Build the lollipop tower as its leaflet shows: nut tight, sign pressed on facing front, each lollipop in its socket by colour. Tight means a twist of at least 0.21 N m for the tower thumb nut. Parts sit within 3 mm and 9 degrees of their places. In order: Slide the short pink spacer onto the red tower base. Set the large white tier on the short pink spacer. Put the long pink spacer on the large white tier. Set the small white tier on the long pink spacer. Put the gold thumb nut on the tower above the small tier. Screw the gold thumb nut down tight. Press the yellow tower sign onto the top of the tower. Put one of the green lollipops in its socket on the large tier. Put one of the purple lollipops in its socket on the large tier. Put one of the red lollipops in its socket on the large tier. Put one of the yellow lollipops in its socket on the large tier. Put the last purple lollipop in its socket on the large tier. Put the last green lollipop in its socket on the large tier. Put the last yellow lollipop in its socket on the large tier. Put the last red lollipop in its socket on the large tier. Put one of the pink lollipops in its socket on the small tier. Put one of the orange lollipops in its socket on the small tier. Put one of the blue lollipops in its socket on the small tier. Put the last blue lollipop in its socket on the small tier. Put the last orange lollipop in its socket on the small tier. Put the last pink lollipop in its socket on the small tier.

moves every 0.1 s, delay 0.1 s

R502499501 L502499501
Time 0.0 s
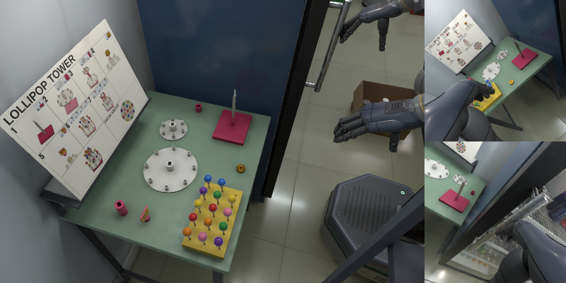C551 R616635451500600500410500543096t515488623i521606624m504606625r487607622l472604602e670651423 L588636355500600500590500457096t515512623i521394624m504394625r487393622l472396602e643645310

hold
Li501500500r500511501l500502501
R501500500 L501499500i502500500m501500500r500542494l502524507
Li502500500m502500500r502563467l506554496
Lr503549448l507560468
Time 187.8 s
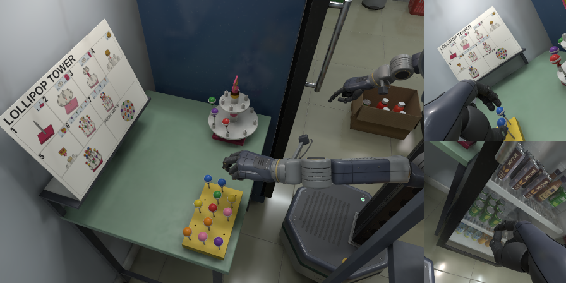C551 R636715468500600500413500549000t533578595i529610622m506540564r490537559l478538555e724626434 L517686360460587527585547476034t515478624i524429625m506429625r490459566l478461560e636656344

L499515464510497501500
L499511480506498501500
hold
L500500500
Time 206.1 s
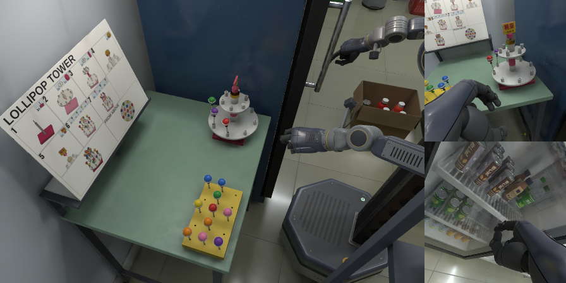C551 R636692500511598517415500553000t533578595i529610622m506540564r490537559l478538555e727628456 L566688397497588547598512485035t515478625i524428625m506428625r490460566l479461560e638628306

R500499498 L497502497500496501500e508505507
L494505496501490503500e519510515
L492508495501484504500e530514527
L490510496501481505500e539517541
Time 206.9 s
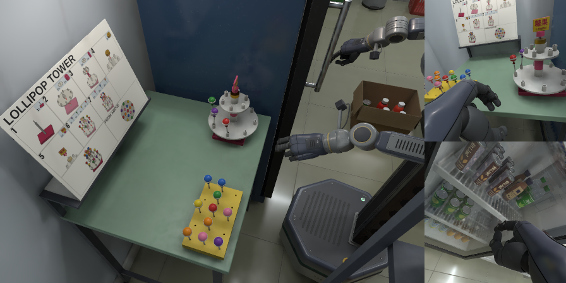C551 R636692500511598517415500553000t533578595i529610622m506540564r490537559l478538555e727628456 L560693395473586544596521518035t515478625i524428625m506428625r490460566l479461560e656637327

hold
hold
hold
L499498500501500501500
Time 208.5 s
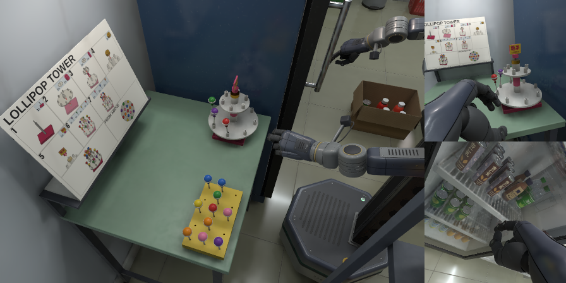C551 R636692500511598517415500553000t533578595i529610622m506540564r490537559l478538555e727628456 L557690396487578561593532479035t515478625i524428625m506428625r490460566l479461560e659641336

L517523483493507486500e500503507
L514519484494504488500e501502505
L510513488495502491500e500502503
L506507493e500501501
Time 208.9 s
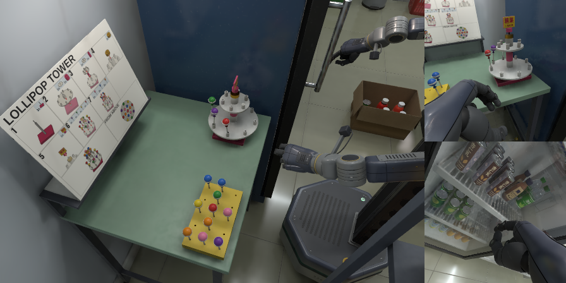C551 R636692500511598517415500553000t533578595i529610622m506540564r490537559l478538555e727628456 L564698389506584554595512471035t515478625i524428625m506428625r490460566l479461560e659642339

hold
L500500500500500499500
hold
hold
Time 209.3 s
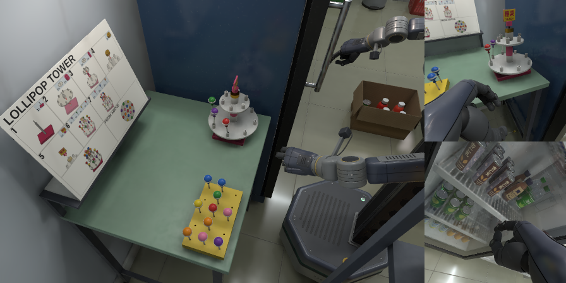C551 R636692500511598517415500553000t533578595i529610622m506540564r490537559l478538555e727628456 L564699389507584554595511470035t515478625i524428625m506428625r490460566l479461560e659642339

L500500500
R500502500 L500502500
R500505500e501504500 L500505500e500505500
R500509499e501508500 L500508500e501510500
R500512499e501512500 L500511500e501513500
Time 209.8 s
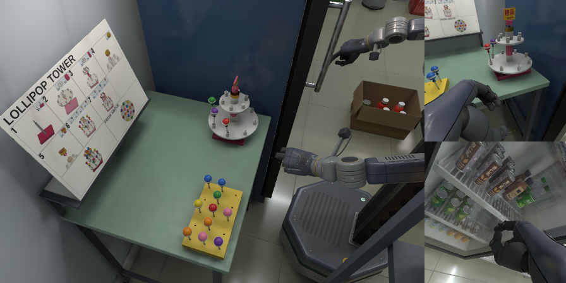C551 R636694500511598517415500553000t533578595i529610622m506540564r490537559l478538555e727630457 L564701389507584554595511470035t515478625i524428625m506428625r490460566l479461560e659644339

R500514500e500514500 L500515499e500515500
R500517500e500517500 L500518499e500517500
R500520500e500519500 L500520500e500519500
R500523500e500521499 L500522500e500520500
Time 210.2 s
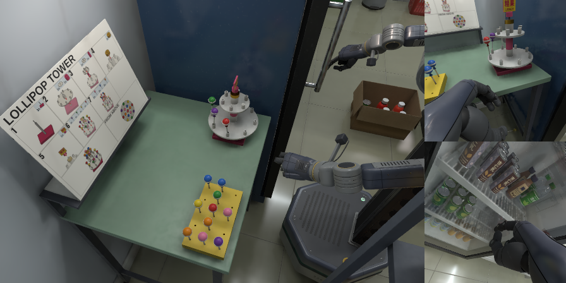C551 R636701500511598517415500553000t533578595i529610622m506540564r490537559l478538555e727637457 L564708388507584554595511470035t515478625i524428625m506428625r490460566l479461560e658651339

R500524500e499521499 L500524500e499521501
R500521500e500520499 L500521500e500520500
R500519500e500520500 L500520500e500520500
R500520500e500520500 L500521500e500520500
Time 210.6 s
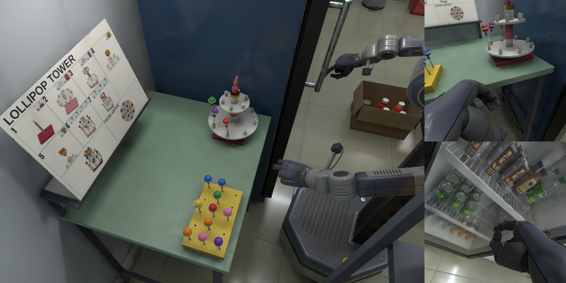C551 R636711500511598517415500553000t533578595i529610622m506540564r490537559l478538555e727647456 L564718389507584554595511470035t515478625i524428625m506428625r490460566l479461560e658661339

R500519499e500519500 L500519500e500520500
R500519499e500519500 L500518500e500520500
R500520500e500520500 L500520499e500520500
R500520500e500520500 L500521499e500520500
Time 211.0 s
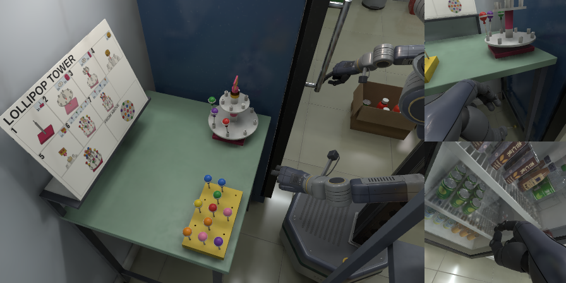C551 R636720500511598517415500553000t533578595i529610622m506540564r490537559l478538555e727656456 L564727389507584554595511470035t515478625i524428625m506428625r490460566l479461560e658670339

R500519500e500520500 L500520500e500520500
R500520500e500520500 L500520500e500520500
R500520500e500520500 L500520500e500520500
R500519500e500519500 L500519500e500520500
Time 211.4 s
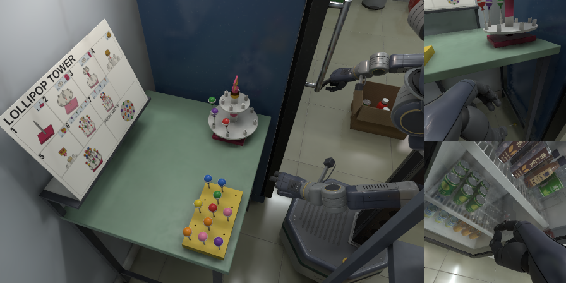C551 R636729500511598517415500553000t533578595i529610622m506540564r490537559l478538555e727665456 L565736389507584554595511470035t515478625i524428625m506428625r490460566l479461560e658678339

R500518500e500519500 L500518500e500519500
R500518500e500519500 L500519500e500519500
R500519500e500519500 L500519499e500519500
R500519500e500519500 L500519500e500519500
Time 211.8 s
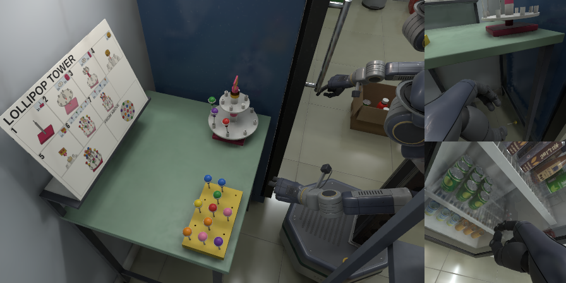C551 R636738500511598517415500553000t533578595i529610622m506540564r490537559l478538555e727673456 L564745389507584554595511470035t515478625i524428625m506428625r490460566l479461560e658687339

R500519500e500519500 L500519500e500519500
R500519499e500519500 L500519500e500519500
R500519499e500519500 L500519500e500519500
R500519500e500519500 L500519500e500519500
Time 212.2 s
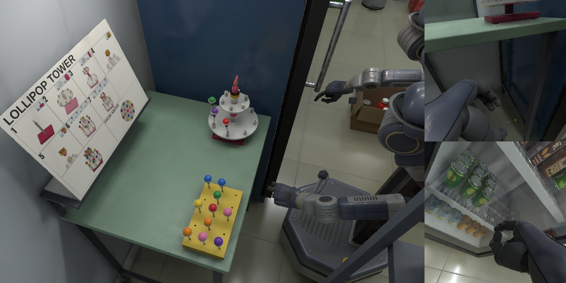C551 R636747500511598517415500553000t533578595i529610622m506540564r490537559l478538555e727682456 L564753389507584554595511470035t515478625i524428625m506428625r490460566l479461560e658696339

R500519500e500519500 L500519500e500519500
R500519500e500519500 L500519500e500519500
R500518500e500519500 L500519499e500519500
R500518500e500519500 L500518499e500519500
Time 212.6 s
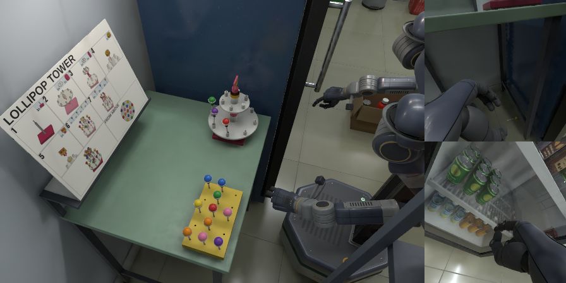C551 R636756500511598517415500553000t533578595i529610622m506540564r490537559l478538555e726690456 L564763389507584554595511470035t515478625i524428625m506428625r490460566l479461560e658704339

R500518500e501519500 L500518500e500519500
R500519500e500519500 L500519500e500520500
R500519500e500519500 L500519500e500520500
R500519500e500519500 L500519500e500520500
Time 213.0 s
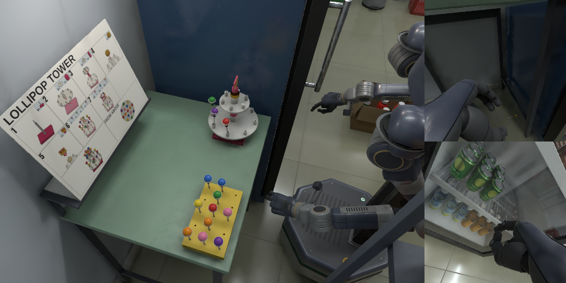C551 R636764500511598517415500553000t533578595i529610622m506540564r490537559l478538555e727699456 L564770389507584554595511470035t515478625i524428625m506428625r490460566l479461560e658713339

R500519500e500519500 L500520500e500520500
R500519499e500519500 L500520500e500520500
R500520499e500520500 L500520500e500520500
R500521500e500520500 L500520500e500520500
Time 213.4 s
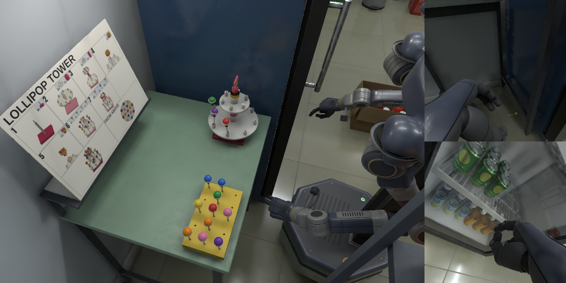C551 R636772500511598517415500553000t533578595i529610622m506540564r490537559l478538555e727707456 L564779389507584554595511470035t515478625i524428625m506428625r490460566l479461560e658722339

R500520500e500520500 L500520500e500520500
R499520500e500520500 L500520500e500520500
R500519500e500520500 L500519500e500520500
R500519500e500520500 L500519500e500520500
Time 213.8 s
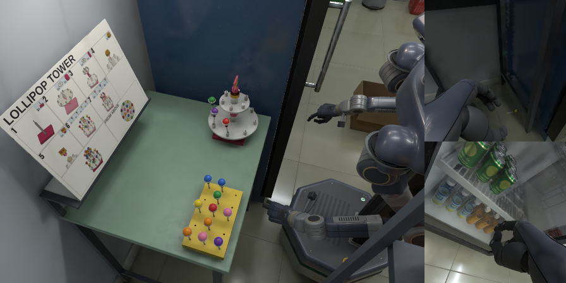C551 R636781500511598517415500553000t533578595i529610622m506540564r490537559l478538555e727717456 L564788389507584554595511470035t515478625i524428625m506428625r490460566l479461560e658731339

R500519500e501519500 L500519499e500520500
R500517500e501519500 L500517499e501519499
R500514500e502518501 L500514500e501519499
R500511500e501514501 L500511500e501515500
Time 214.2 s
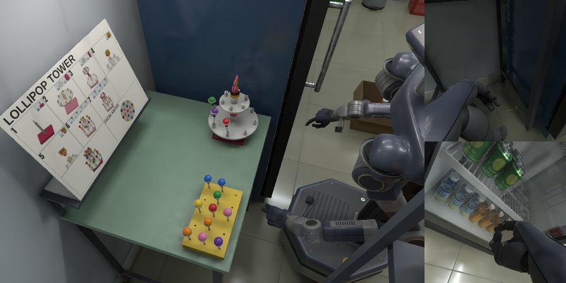C551 R636789500511598517415500553000t533578595i529610622m506540564r490537559l478538555e727725456 L564796389507584554595511470035t515478625i524428625m506428625r490460566l479461560e659739339

R500508500e500509500 L500508500e500509500
R500505500e500504500 L500505500e500504500
Re500502500
hold
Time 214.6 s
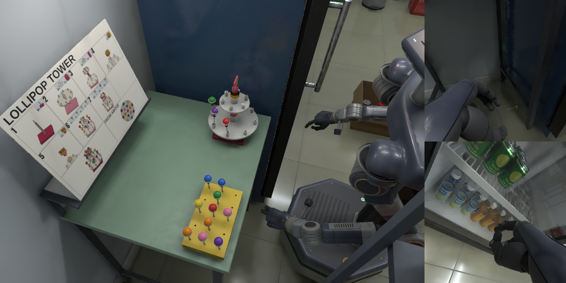C551 R636792500511598517415500553000t533578595i529610622m506540564r490537559l478538555e727728457 L564799389507584554595511470035t515478625i524428625m506428625r490460566l479461560e659742339

hold
hold
R500502500 L500502500
R500505500e500504500 L500505500e500504500
R500509500e500509500 L500509500e500509500
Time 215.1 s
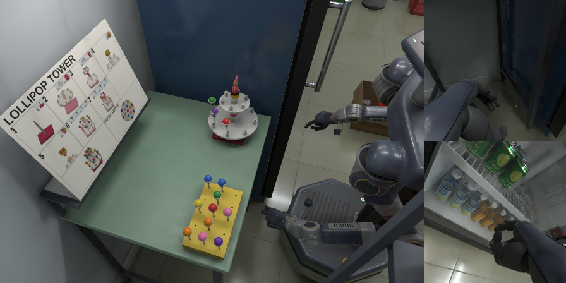C551 R636793500511598517415500553000t533578595i529610622m506540564r490537559l478538555e727728457 L564800389507584554595511470035t515478625i524428625m506428625r490460566l479461560e659742339

R500512499e501513500 L500513500e500514500
R500516500e501517500 L500516500e500517500
R500520500e500519500 L500520500e500519500
R500523500e499521499 L500523500e499520500
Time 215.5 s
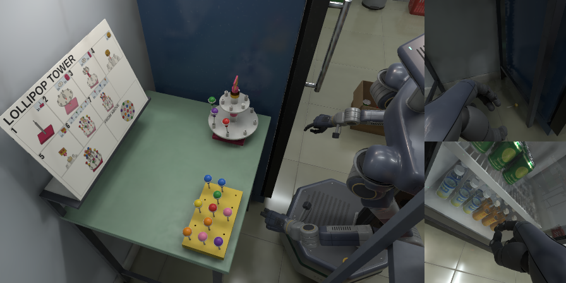C551 R636801500511598517415500553000t533578595i529610622m506540564r490537559l478538555e727735457 L565807389507584554595511470035t515478625i524428625m506428625r490460566l479461560e659750339

R500525500e499521498 L500525500e499521500
R500522500e500520499 L500522500e500520500
R500519500e500519500 L500519500e500520500
R500519500e500519500 L500519499e500520500
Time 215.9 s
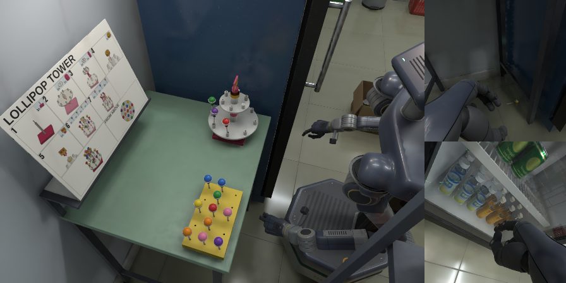C551 R636811500511598517415500553000t533578595i529610622m506540564r490537559l478538555e727745456 L564817389507584554595511470035t515478625i524428625m506428625r490460566l479461560e658759339

R500520500e500520500 L500520499e500520500
R500520499e500520500 L500521500e500520500
R500519499e500520500 L500520500e500520500
R500520500e500520500 L500520500e500520500
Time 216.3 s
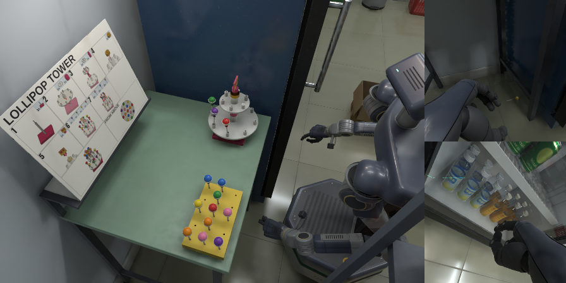C551 R636820500511598517415500553000t533578595i529610622m506540564r490537559l478538555e727754456 L564826389507584554595511470035t515478625i524428625m506428625r490460566l479461560e658768339

R500520501e500520500 L500519500e500520500
R500520500e500520500 L500520500e500520500
R500519500e500520500 L500520500e500520500
R500519500e500519500 L500519500e500520500
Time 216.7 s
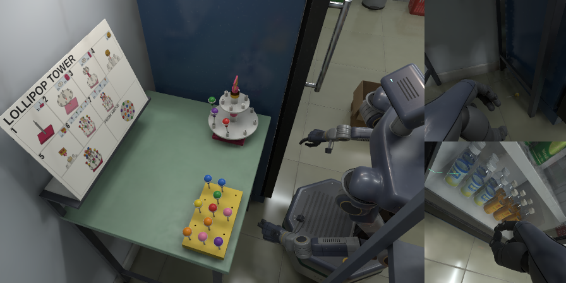C551 R636829500511598517415500553000t533578595i529610622m506540564r490537559l478538555e727763456 L564835389507584554595511470035t515478625i524428625m506428625r490460566l479461560e658777339

R500519500e500519500 L500518500e500519500
R500518500e500519500 L500519500e500519500
R500520500e500519500 L500520500e500520500
R500520500e500519500 L500520500e500520500
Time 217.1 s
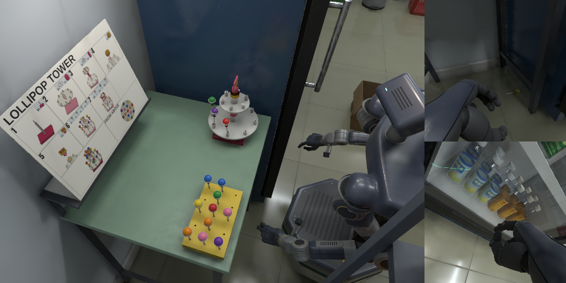C551 R636837500511598517415500553000t533578595i529610622m506540564r490537559l478538555e727771456 L564844389507584554595511470035t515478625i524428625m506428625r490460566l479461560e658785339

R500520499e500520500 L500520500e500520500
R500520500e500520500 L500520500e500520500
R500519500e500519500 L500519500e500520500
R500518500e500519500 L500519500e500519500
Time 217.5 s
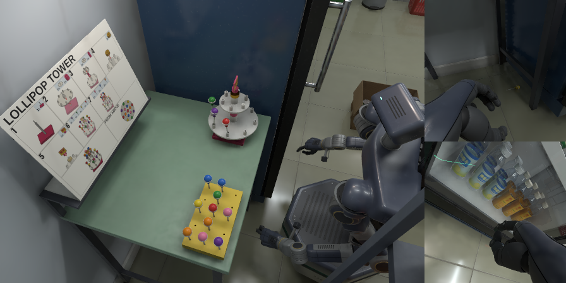C551 R636846500511598517415500553000t533578595i529610622m506540564r490537559l478538555e727780456 L564853389507584554595511470035t515478625i524428625m506428625r490460566l479461560e658794339

R500518500e500519500 L500519499e500519500
R500519500e500519500 L500519499e500519500
R500519500e500519500 L500518500e500519500
R500519500e500519500 L500519500e500519500
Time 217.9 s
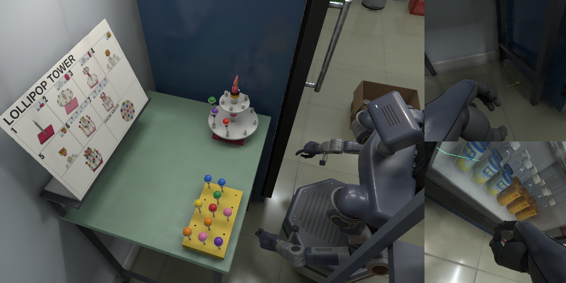C551 R636855500511598517415500553000t533578595i529610622m506540564r490537559l478538555e727789456 L564861389507584554595511470035t515478625i524428625m506428625r490460566l479461560e658803339

R500519500e500519500 L500519500e500519500
R500519500e500519500 L500519500e500519500
R500517500e500519500 L500518500e500519500
R500515500e501518501 L500515500e501519499
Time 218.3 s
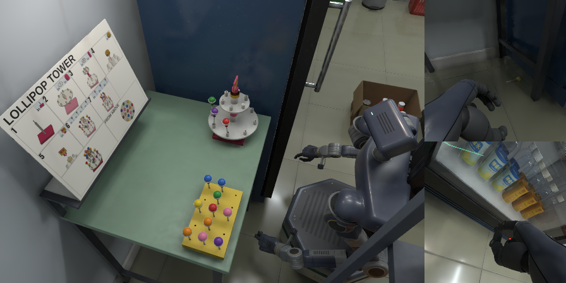C551 R636863500511598517415500553000t533578595i529610622m506540564r490537559l478538555e727797456 L564870389507584554595511470035t515478625i524428625m506428625r490460566l479461560e658811339

R500511500e502515501 L500511500e501516499
R499507500e501509501 L500507500e501510500
Re500504501
R500501500
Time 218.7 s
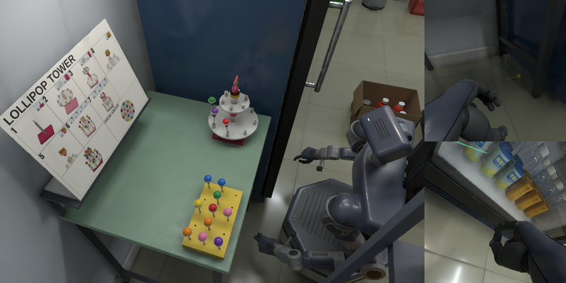C551 R636866500511598517415500553000t533578595i529610622m506540564r490537559l478538555e727802457 L564873389507584554595511470035t515478625i524428625m506428625r490460566l479461560e659816339

hold
hold
B502501496
B507502484
B515503466
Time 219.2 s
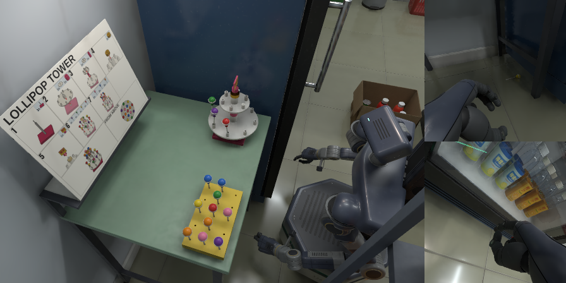C551 R637866501511598517416500555000t533578595i529610622m506540564r490537559l478538555e727802455 L563873391508584554594511468035t515478625i524428625m506428625r490460566l479461560e656816339

B521503451
B525504443
B525504443
B522503450
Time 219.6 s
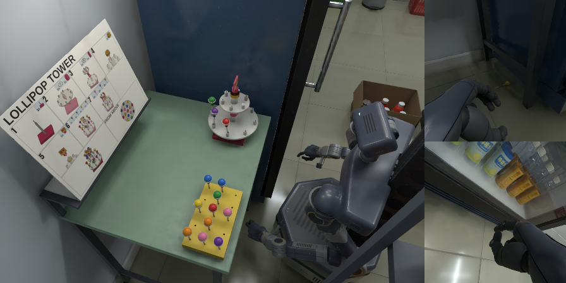C551 R643866506514598515427500568000t533578595i529610622m506540564r490537559l478538555e725802447 L553873410517584551588511454035t515478625i524428625m506428625r490460566l479461560e636816344

B516502462
B508501480
hold
hold
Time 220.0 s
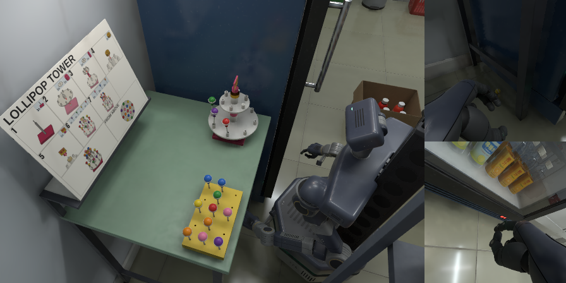C551 R647866509515598514432500573000t533578595i529610622m506540564r490537559l478538555e724802444 L550873419521584550584511447035t515478625i524428625m506428625r490460566l479461560e628816347

hold
hold
L488501505
L475504510501500499500
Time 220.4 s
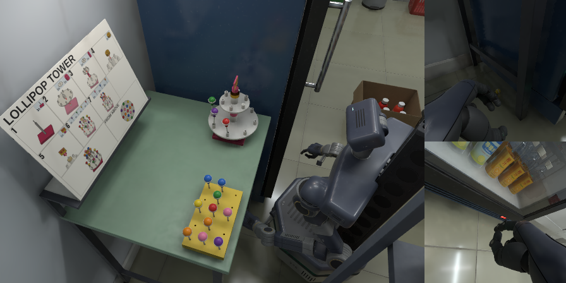C551 R647866509515598514432500573000t533578595i529610622m506540564r490537559l478538555e724802444 L548873420520584550584511447035t515478625i524428625m506428625r490460566l479461560e627817348

L466508516
L461512521501499499500
L461517525502499499500
L464521527
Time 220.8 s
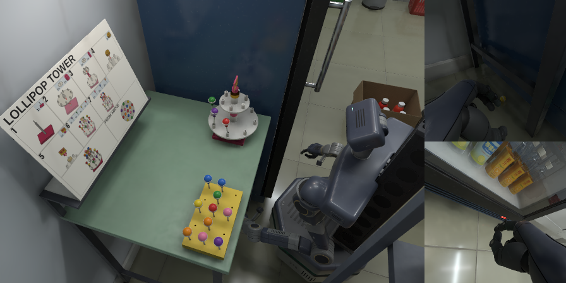C551 R647866509515598514432500573000t533578595i529610622m506540564r490537559l478538555e724802444 L531879429522582553585510448035t515478625i524428625m506428625r490460566l479461560e613829360

L468524528501499500500
L471526530502499499500
L475528532
L479530532501499500500
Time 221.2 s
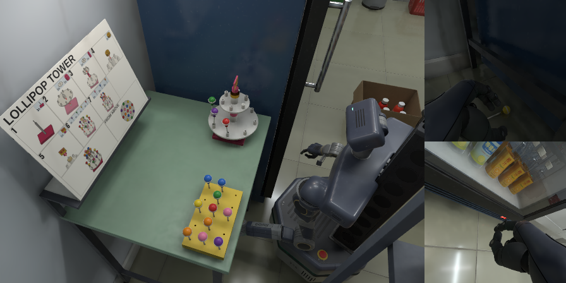C551 R647866509515598514432500573000t533578595i529610622m506540564r490537559l478538555e724802444 L518890442524580555585510449035t515478625i524428625m506428625r490460566l479461560e599835378

L484532532501499500500
L488532532501499499500
L493526527501499499500
L497519519501499500500
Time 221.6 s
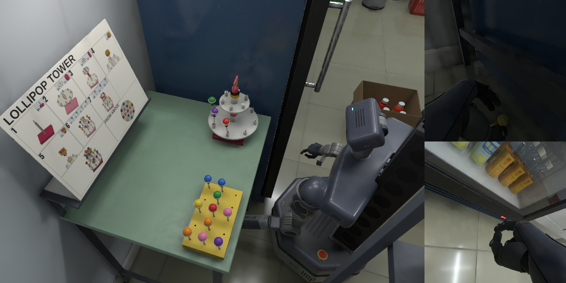C551 R647866509515598514432500573000t533578595i529610622m506540564r490537559l478538555e724802444 L513903456524578557586510449035t515478625i524428625m506428625r490460566l479461560e588835392

L499510509
L500502503
L501500500
hold
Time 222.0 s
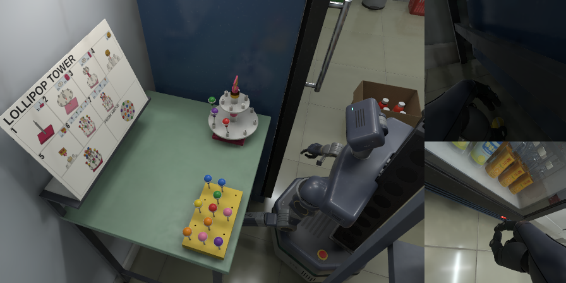C551 R647866509515598514432500573000t533578595i529610622m506540564r490537559l478538555e724802444 L513906459524578557586510450035t515478625i524428625m506428625r490460566l479461560e586834394

hold
hold
L500499501
L501499501
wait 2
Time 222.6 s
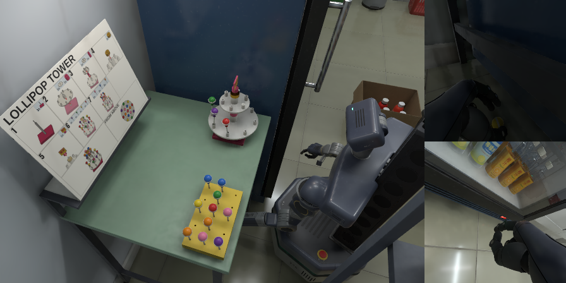C551 R647866509515598514432500573000t533578595i529610622m506540564r490537559l478538555e724802444 L513906459524579557586510450035t515478625i524428625m506428625r490460566l479461560e587834394

hold
L498509501
L498518502
L499516502
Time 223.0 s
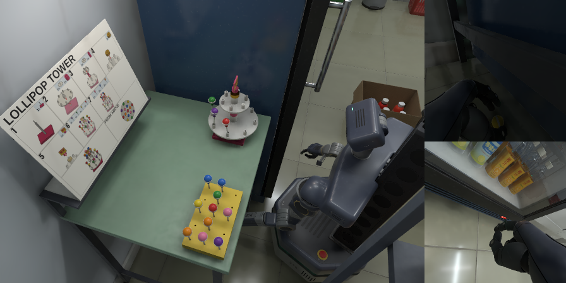C551 R647866509515598514432500573000t533578595i529610622m506540564r490537559l478538555e724802444 L512910459524578557586510450035t515478625i524428625m506428625r490460566l479461560e583834397

L499510501
L499505500
L500502500
hold
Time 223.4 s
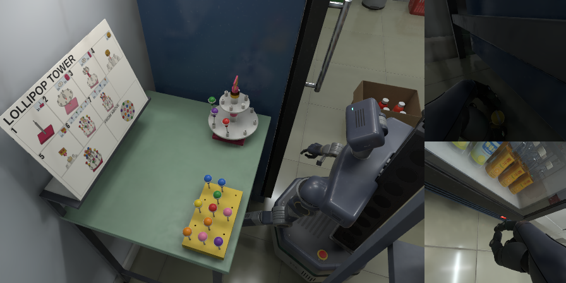C551 R647866509515598514432500573000t533578595i529610622m506540564r490537559l478538555e724802444 L512913460524579557586510450035t515478625i524428625m506428625r490460566l479461560e581833398

L500500500
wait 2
L501499499t500494500i500507500m500509500
L502498499i500511500m500511500
L502497499501500500500t500494500m500506500
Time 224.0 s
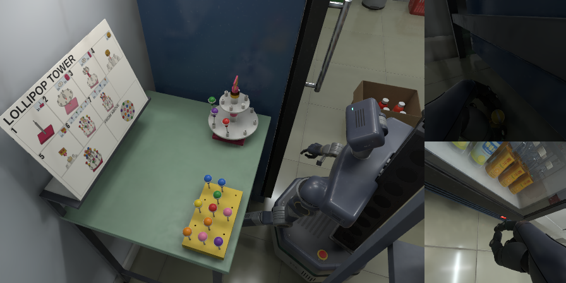C551 R647866509515598514432500573000t533578595i529610622m506540564r490537559l478538555e724802444 L513913459524579557586510450024t515474625i524434625m506435626r490460566l479461560e582833398

Lt500495500m500504500
Lt500499499i500499500m500502499
Lt500494498i499502499m500505498r500500499l500499499
Lt501488497i499505499m500507497r500500497l500500498
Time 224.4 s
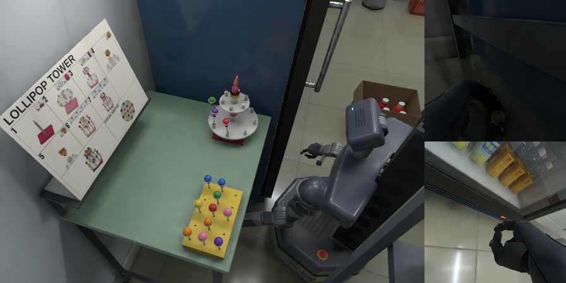C551 R647866509515598514432500573000t533578595i529610622m506540564r490537559l478538555e724802444 L513913459524578558586511450019t515472624i524438625m506438625r490460566l479461559e582833398

Lt501487496i499505498l501500497
L500497500m500507497r500500497l501500497
L500493500t501487496i499506498m500508497r500500497
L500488500r500500497l500500497
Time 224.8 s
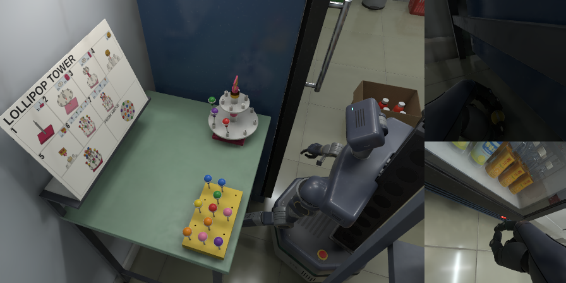C551 R647866509515598514432500573000t533578595i529610622m506540564r490537559l478538555e724802444 L513911459524578558586511450017t516470624i523439624m506438625r490460562l479461556e583833397

L500483499m500509497r500500497
L501478492499500500500t500486497r500500497l500500498
L503476483r500499497l500499498
L506473477499501501500t501485496
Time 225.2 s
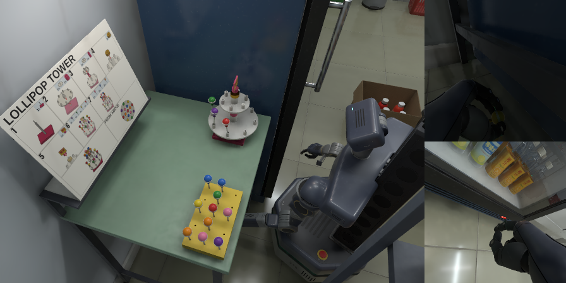C551 R647866509515598514432500573000t533578595i529610622m506540564r490537559l478538555e724802444 L513903455524579557586510450016t515471624i523440625m506438626r491460558l479461553e589835391

L510471474499501501500
L513472473499500501500m499509496r499499499l500499499
L515473472499501501500
L518474472499501501500
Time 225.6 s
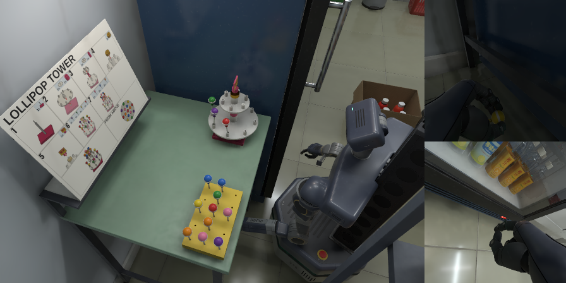C551 R647866509515598514432500573000t533578595i529610622m506540564r490537559l478538555e724802444 L519890443522581554585511449016t515470624i523439625m506438625r490459557l479459552e600835377

L520476473i499506498r500499499l500499499
L523478474499501500500
L525480474499501500500e522487465
L527481475499500501500e524484465
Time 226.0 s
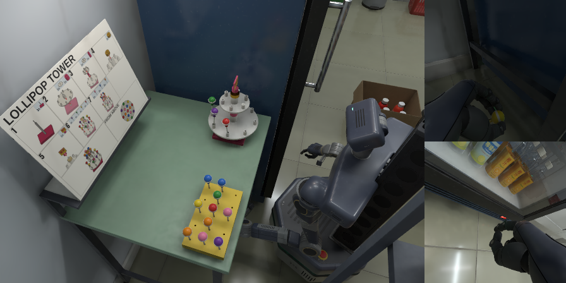C551 R647866509515598514432500573000t533578595i529610622m506540564r490537559l478538555e724802444 L530879430522582552585511448016t516470624i523439625m506439625r490458556l478458551e610830362

L529483477499500501500e526481469
L532486479
L534489481499501500500
L530493485
